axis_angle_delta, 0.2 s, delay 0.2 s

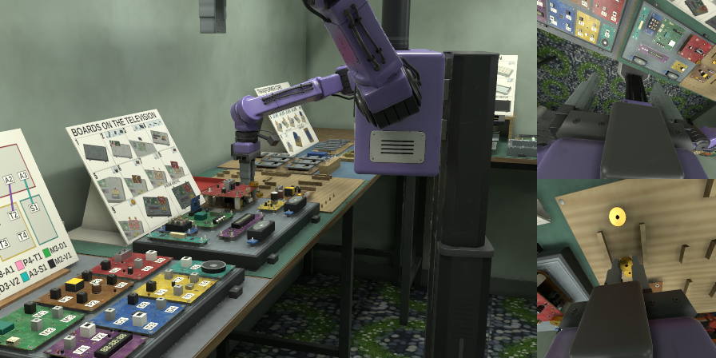R 436 -404 848, -1 0 -100, -21 -98 0, 21. L 407 196 1287, 0 0 -100, 0 -100 0, 94. Base. Camera 133 1513 1275, 12 -97 -21, -99 -13 1

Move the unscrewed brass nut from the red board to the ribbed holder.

right position: 0.0 0.1 -2.5; rotation: 0.03 -0.76 0.65 0.5; gripper: 0.0
left position: 0.0 0.0 0.0
base: 0.0 0.0 0.0
